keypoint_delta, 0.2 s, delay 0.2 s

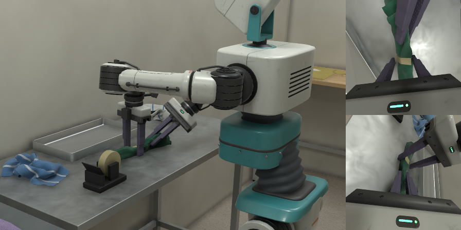R -57 589 1678, -73 64 -26, -67 -59 45, 14. L -119 609 1633, 1 100 0, 71 0 -71, 60. Base. Camera 1446, 1 28 96, 100 -3 0

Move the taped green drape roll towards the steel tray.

R500500500497497502503502498 L501500500495500504501499497 B500500500
